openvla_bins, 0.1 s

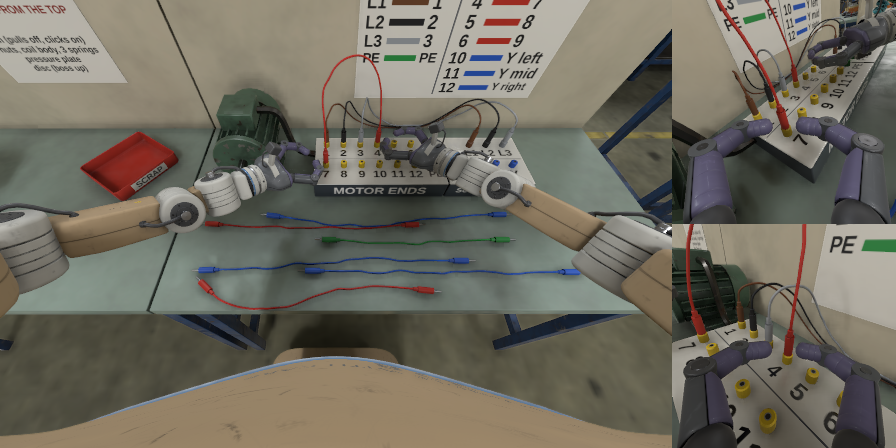R 133 -222 676, -69 -53 50, 72 -60 35, 23, tips 0 -20 130, 0 19 131. L -51 -159 632, 72 -44 53, 63 74 -25, 22, tips 0 20 130, 0 -19 131. Base. Head 0 57. Camera 564, 0 -54 -84

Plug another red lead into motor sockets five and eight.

131 133 123 124 128 110 45 128 128 128 128 128 128 124 133 124 126 119 146 45 128 128 128 128 128 128 128 128 128 128 128
